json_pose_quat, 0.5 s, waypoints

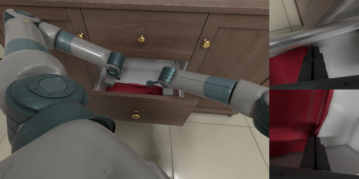R 582 319 368, 46 24 -86, 59 64 49, 2. L 354 565 374, 4 42 -91, 80 53 28, 2. Camera 103 60 990, 41 47 -78, 75 -66 0
{"right": {"position": [0.582, 0.319, 0.368], "rotation": [0.174, 0.370, 0.889, 0.205], "gripper": 0.002}, "left": {"position": [0.354, 0.565, 0.374], "rotation": [0.079, -0.440, -0.871, -0.203], "gripper": 0.002}}

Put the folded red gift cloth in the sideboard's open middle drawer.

{"right": {"position": [0.597, 0.333, 0.358], "rotation": [0.176, 0.348, 0.893, 0.227], "gripper": 0.016}, "left": {"position": [0.367, 0.577, 0.363], "rotation": [0.067, -0.396, -0.879, -0.258], "gripper": 0.014}}
